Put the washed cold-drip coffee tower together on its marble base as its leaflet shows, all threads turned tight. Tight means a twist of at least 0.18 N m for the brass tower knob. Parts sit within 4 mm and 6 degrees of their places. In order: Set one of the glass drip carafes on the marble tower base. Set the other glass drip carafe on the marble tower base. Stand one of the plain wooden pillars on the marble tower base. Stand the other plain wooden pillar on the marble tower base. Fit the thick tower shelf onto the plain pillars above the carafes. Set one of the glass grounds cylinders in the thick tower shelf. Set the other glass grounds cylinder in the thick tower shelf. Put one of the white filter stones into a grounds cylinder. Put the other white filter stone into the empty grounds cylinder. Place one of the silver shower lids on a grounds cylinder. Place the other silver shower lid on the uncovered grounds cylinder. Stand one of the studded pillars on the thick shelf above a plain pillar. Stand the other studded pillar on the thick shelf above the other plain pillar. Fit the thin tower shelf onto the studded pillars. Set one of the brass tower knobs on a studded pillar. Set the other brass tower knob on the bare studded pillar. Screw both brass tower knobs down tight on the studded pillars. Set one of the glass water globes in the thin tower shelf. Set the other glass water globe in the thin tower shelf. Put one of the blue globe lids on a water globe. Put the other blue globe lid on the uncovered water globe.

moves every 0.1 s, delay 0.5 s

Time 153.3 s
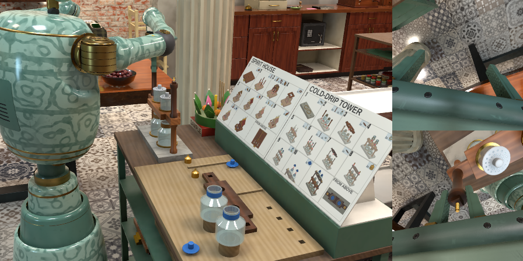C522 R457622718500600499508499400030e469578649 L361619749500600500405500530110e293578729

R500479498
R501469496
R505465489500502500500
R513471474500506500500
R520481459500510500540
R523491451500511501540
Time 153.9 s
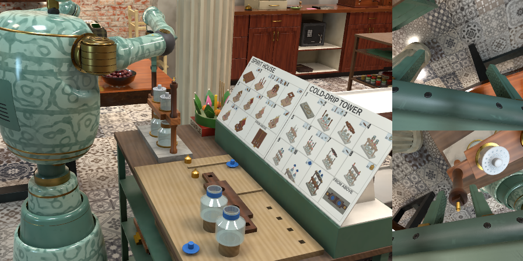C522 R457619718500600499508499400042e469575649 L361619749500600500405500530110e293578730

R524497450500511501540
R524499450499512501518
R523500450499512501500
R524500449499512500500
R524500449499512500500
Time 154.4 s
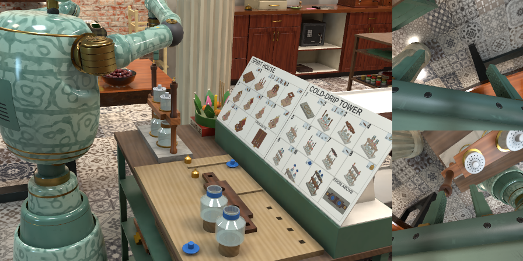C522 R463605705500600500498500400063e484567635 L361619749500600500405500530110e293578729

R524500449499512501500
R524501450499512501500
R523507451499512501500
R522515453499511500500e509514448
R522522455499510500500
